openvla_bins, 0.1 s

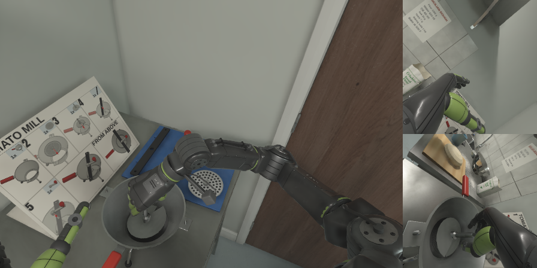R -147 190 657, -30 51 81, -76 38 -52, 19, tips 15 23 125, 15 70 126, 6 43 74, -10 41 65, -22 39 59. L -218 102 329, -13 -77 63, 98 2 22, 96, tips 15 12 123, 21 -106 124, 4 -106 125, -13 -107 122, -28 -104 102. Camera 727, 7 -73 -68

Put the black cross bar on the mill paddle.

129 123 122 128 128 128 49 128 128 128 128 128 128 128 128 128 128 128 128 128 128 128 128 128 128 128 128 128 255 128 128 128 128 128 128 128 128 128 128 128 128 128 128 128
